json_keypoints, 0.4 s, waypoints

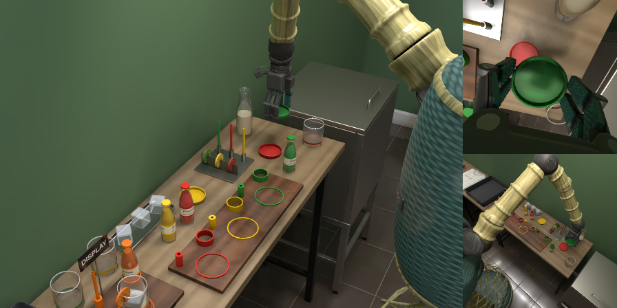R 458 -739 996, 0 -1 -100, -42 -91 1, 80. Base. Camera 463 911 1946, 8 -82 -57, -100 -9 0
{"arm": {"points": [457.8, -737.4, 1116.4, 479.3, -693.4, 996.1, 437.2, -783.6, 996.8]}, "base": [0.0, 0.0, 0.000]}

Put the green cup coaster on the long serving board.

{"arm": {"points": [466.8, -593.9, 1130.5, 485.8, -553.1, 1010.5, 447.8, -634.6, 1010.5]}}
